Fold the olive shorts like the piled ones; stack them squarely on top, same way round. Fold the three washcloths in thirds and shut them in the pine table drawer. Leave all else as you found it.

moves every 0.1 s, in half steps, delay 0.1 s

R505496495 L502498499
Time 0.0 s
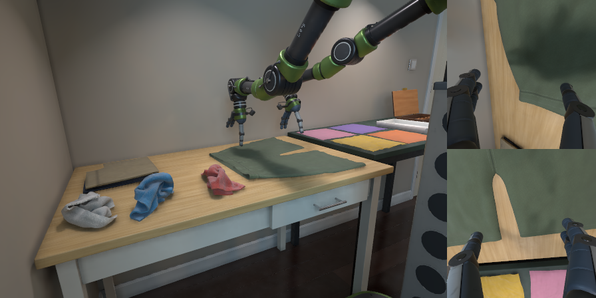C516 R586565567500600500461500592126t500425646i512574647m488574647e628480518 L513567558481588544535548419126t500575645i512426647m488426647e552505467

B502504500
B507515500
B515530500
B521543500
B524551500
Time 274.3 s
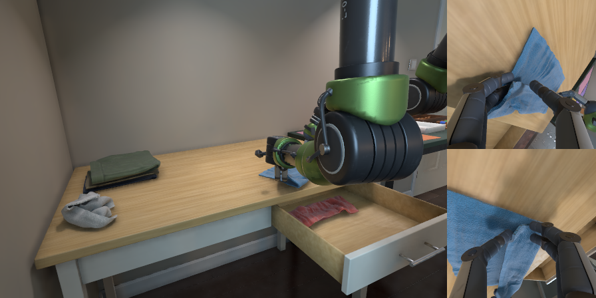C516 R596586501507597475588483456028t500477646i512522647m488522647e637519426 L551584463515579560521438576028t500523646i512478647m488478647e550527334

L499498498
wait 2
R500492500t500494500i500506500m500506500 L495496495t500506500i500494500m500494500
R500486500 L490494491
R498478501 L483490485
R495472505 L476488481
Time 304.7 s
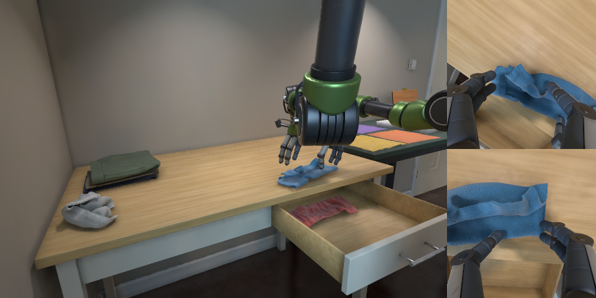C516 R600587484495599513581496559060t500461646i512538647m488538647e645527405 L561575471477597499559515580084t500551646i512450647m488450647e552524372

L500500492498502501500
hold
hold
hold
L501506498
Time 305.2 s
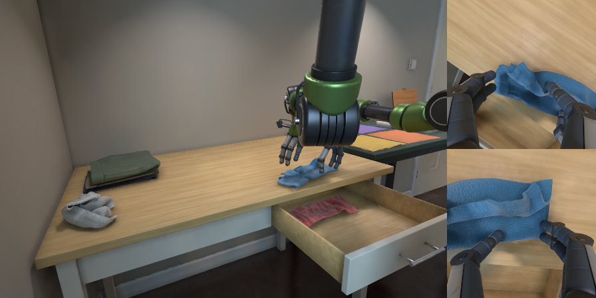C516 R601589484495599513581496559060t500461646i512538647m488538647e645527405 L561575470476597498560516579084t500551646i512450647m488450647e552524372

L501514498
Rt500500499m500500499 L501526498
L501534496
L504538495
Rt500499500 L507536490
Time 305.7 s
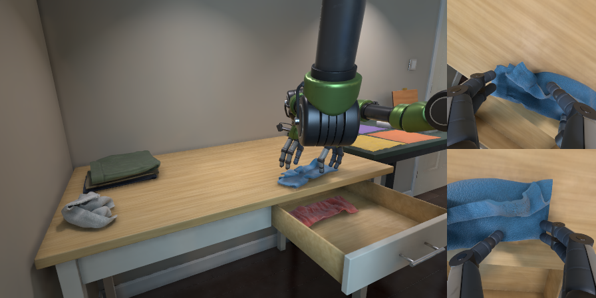C516 R600589484495599513581497559060t500461645i512538647m488538646e645527405 L561580470476597497560517579084t500551646i512450647m488450647e552524372

L514530481
L518520472
L522512465
Rt500500501m500501501 L523506461
L520504458
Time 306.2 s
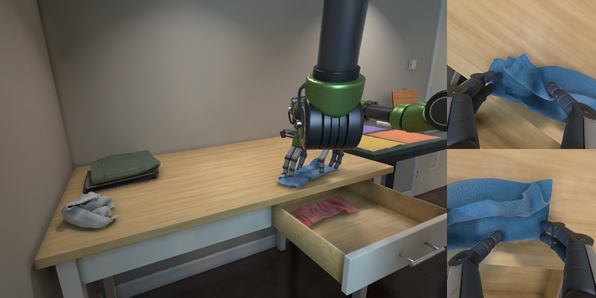C516 R601589484495599513581496559060t500461645i512538647m488538646e645527405 L564584465476597498560517579084t500551646i512450647m488450647e552525368

L516504457
L510504455
L504504455
L494504455
Rt500499501 L487504457
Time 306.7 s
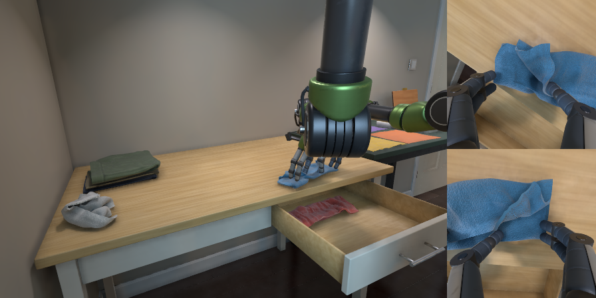C516 R600589484494599513581497559060t500461646i512538647m488538647e645527405 L566585457476597498560516579084t500551646i512450647m488450647e551527360

L481504457
L478504459
Rt500499500 L476504460
Rm500499500 L473504461t500499500
Rm500499500 L471502463
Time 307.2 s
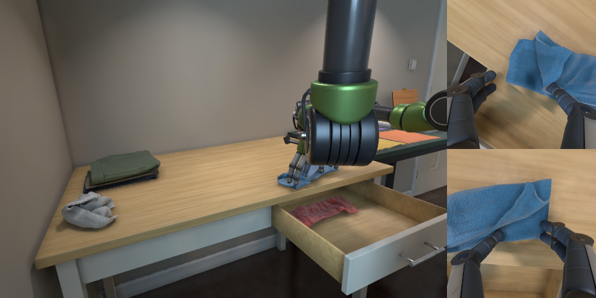C516 R601589484494599513581497559060t500461646i512538647m488538647e645527405 L562586450477597498560516579085t500552645i512450647m488450647e550528352

L471502463
L470502465t500498500
L470502465
Rt500499500 L473502470
Rm500500499 L478502475t500497500
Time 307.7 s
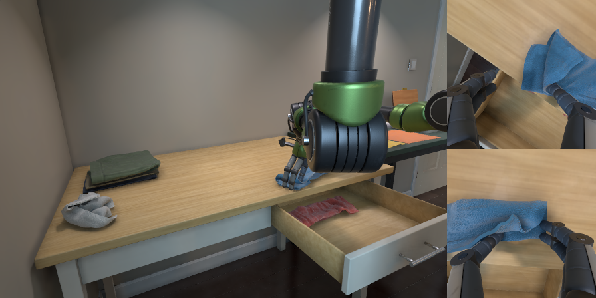C516 R601589484494599513581497559060t500461646i512538647m488538647e645527405 L557586443477597498560516579085t500552645i512450647m488450647e548528345

L488502484
hold
Rm500500501 L497500495
Rm500500501
hold
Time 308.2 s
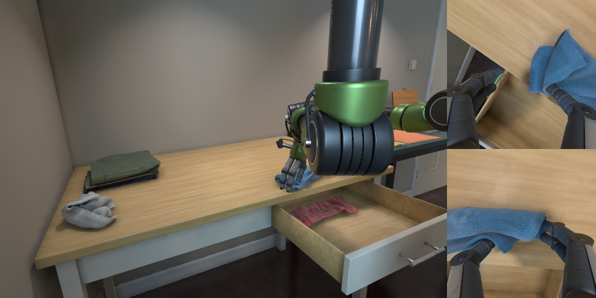C516 R601589484494599513581497559060t500460646i512538647m488538647e645527405 L555587442477597498560516579084t500551645i512450647m488450647e548528343

Rt500500499
hold
Lt500497501
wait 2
Rt500501501
hold
Ri500500499
hold
L497500497
R501502498 L493500496
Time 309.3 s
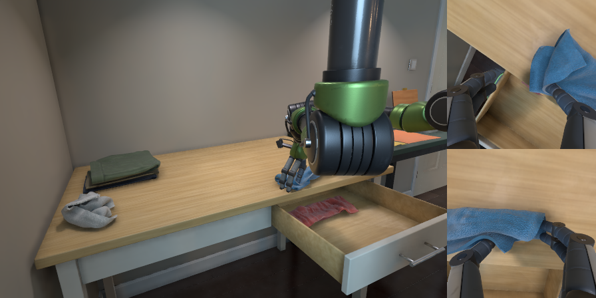C516 R600589484495599513581497559060t500461645i512538646m488538647e645527405 L555586442477597498560516579084t500551646i512450647m488450647e548528343

L487498496
Ri500500501 L479498494t500497500
L472496494
L469496493
L467494493
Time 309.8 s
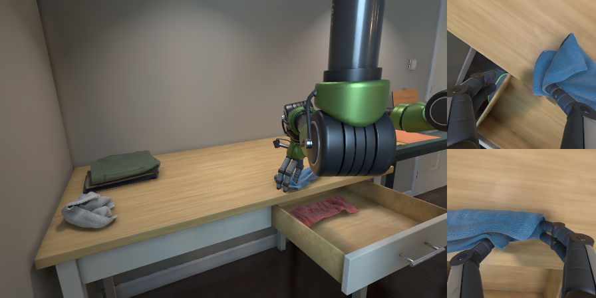C516 R600589484494599513581497559060t500461645i512537647m488538647e645527405 L551586441477597498560516579082t500550646i512450647m488450647e548528342

Ri500501500 L466494495t500499500
L468494495
L472494496t500500499
L480496497t500501499
L488496499t500502500
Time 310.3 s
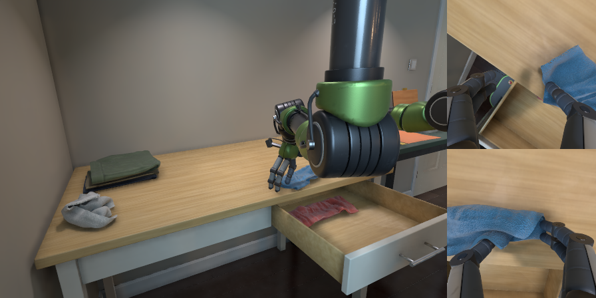C516 R600589484495599513581497559060t500461645i512538647m488538647e645527405 L545585440477597498560516579082t500549645i512450647m488450647e548528341

L494498498
hold
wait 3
L500494500501504498500t500498500i500502500m500502500
L502488501501508498500t500489500i500510500m500511500
L501484502503518497500t500488500i500511500m500512500
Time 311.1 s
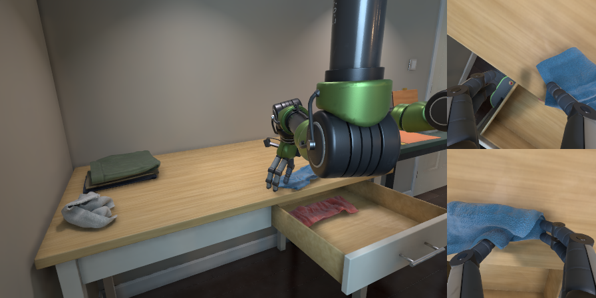C516 R600589484495599513581497559060t500461645i512538647m488538647e645527405 L544585440477597498560516578082t500550646i512451647m488451647e549528341

L503482505504528493500t500488500i500511500m500512500
L504484507505536491500t500488500i500512500m500512500
L506486510503540490500t500489500i500512500m500511500
L506488514505540491500t500493499i500505499m500505499
L508490517505542491500t500497500i500503500m500503500
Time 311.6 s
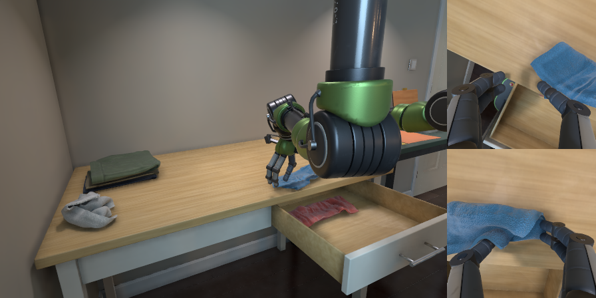C516 R600589483495599513581497559060t500461645i512538647m488538647e645527405 L545582442481598504575512565046t500532646i512469647m488469647e549528342

Rm500500499 L507492519505542491500t500494499i500505499m500505499
L507494519505542491500t500486497i500512498m500511498
L507498519503540490500t500497500i500502500m500502500
L507500519503540490500t500504501
L509502521503540488500
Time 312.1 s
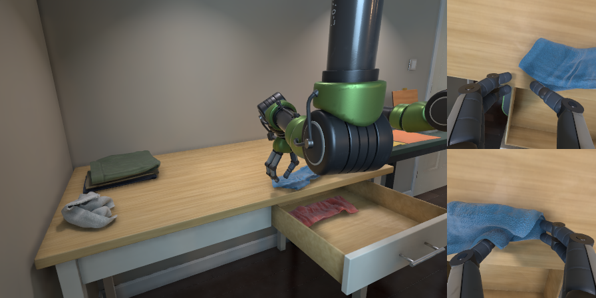C516 R600589484494599513581497559060t500461645i512538647m488538646e645527405 L547581446490599511591505542030t500523644i512476646m488476646e548528347

Rm500499501 L507504521505540489500
L507506521505540489500
L507510519505540491500
L507516519505538491500
L507520519502534492500
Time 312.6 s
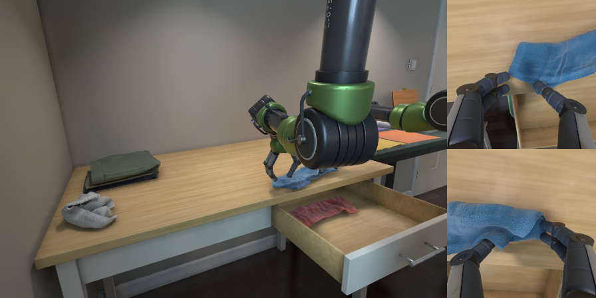C516 R600589484494599513581497559060t500461645i512538647m488538647e645527405 L548582450500599515599498516039t500529646i512472646m488473646e547528354

L507522519502524494500
L506524514
L506524510
L503524503
L502520501
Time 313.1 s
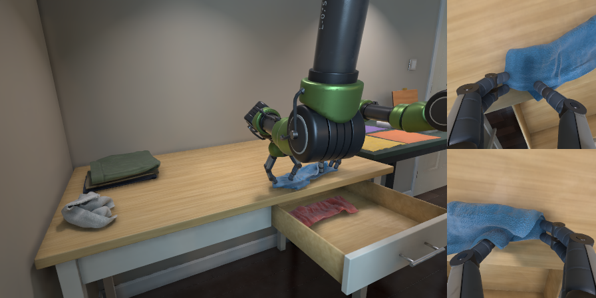C516 R600589484495599513581497559060t500461645i512538647m488538647e645527405 L549587453505599515600495503039t500529646i512472646m488473646e546527359

L501516498
L501512498
hold
Rt500500501
Lm500499500
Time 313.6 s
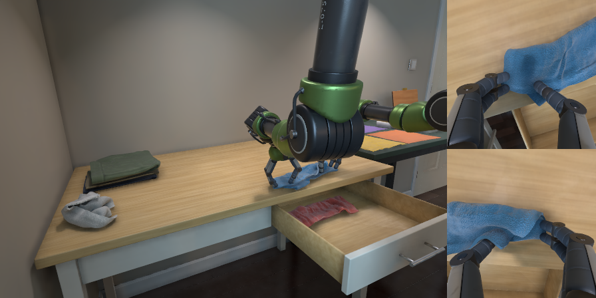C516 R600589483494599513581497559060t500461646i512538647m488538647e645527405 L550589453505599516600494503039t500529645i512473646m488473647e546527359

hold
Lm500499501
Rt500499500 Lt500499500i500501500
Lt500497500i500502500m500501500
L499502498t500492498i500506499m500506499
L499502498500500500500t500485495i500512497m500512497
Rt500500499 Lt500479492i500516495m500516495
L496502499t500479492i500517495m500517495
L496502499t500487496i500511497m500511497
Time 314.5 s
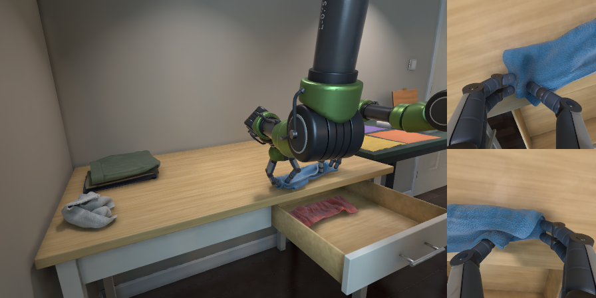C516 R600589484494599513581497559060t500461645i512538647m488538647e645527405 L550590453505599516600494503005t500510639i512488643m488487642e546527359

Lt500494499m500506499
L499500498501500498500t500499502i500502501m500502501
L499500498
Lt500501502i500501501m500501501
Rt500500501 L498502499t500499501i500503500m500503500
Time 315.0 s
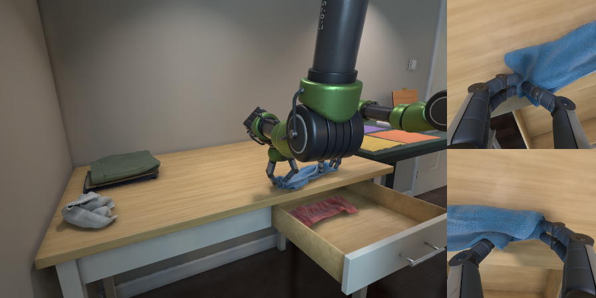C516 R600589484495599513581496559060t500461645i512538647m488538647e645527405 L549590453506599516600493503003t500508641i512489644m488489644e546527359

L498502499t500499501i500502500m500502500
L498502499501500498500t500495499i500505499m500505499
hold
L498502499t500488494i500512495m500511495
Rm500500499 L498502499501500498500t500482491i500516493m500516493
hold
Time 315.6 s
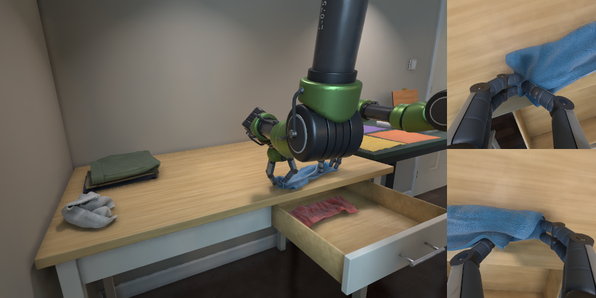C516 R600589484494599513581497559060t500461646i512538647m488538647e645527405 L549590453507598516600492503000t500508642i512491644m488490644e545527360

hold
hold
Lt500483491i500515493
Rm500500501 Lt500482490m500515493
Li500516493m500516493
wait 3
R501496498503500497500 L501496498500496500500
R501490496505502495500 L502490499500492500500
R498482491508502492500 L509484498500484500500
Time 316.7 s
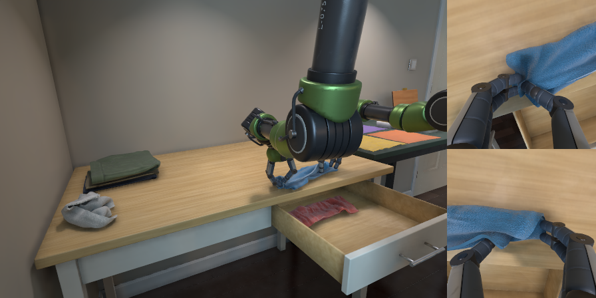C516 R600589484495599514581496559060t500461646i512538647m488538647e645527404 L548590453507598516600492504000t500507642i512492645m488491644e545527359

R499476483509502490500 L513480499500478500500
R497478472 L517480499500476500500
R500482465 L519482499500476500500
R501490459 L519486499500480500500
R499494458 L520490502500480500500
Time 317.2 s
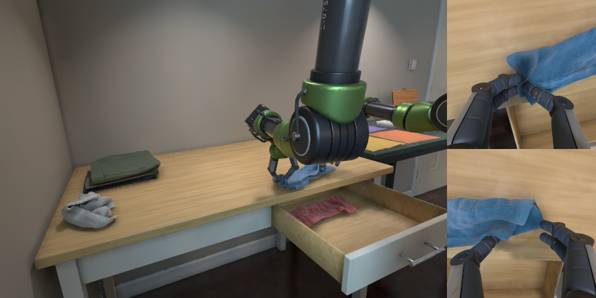C516 R600585480500598518581490558060t500461646i512538647m488538647e646528399 L551586453505598517598492518000t500507642i512492644m488491645e547528356

R499496458 L521492500500482500500
R497496458 L521494500500482500500
R495488459 L523494500502482499500
R492482462 L523496500502482499500
R489472472 L523498500501482498500
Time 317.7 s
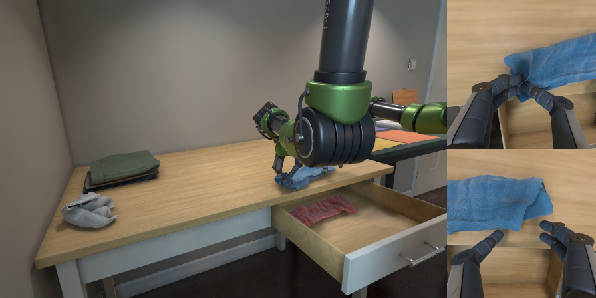C516 R600584472500598518581489558060t500461646i512538647m488538647e649528392 L555585454503598517595492530000t500507642i512492644m488491645e548528353

R489470478 L522498502500482500500
R489470487 L518500501500486500500
R491474489 L514500502502488501500
hold
hold
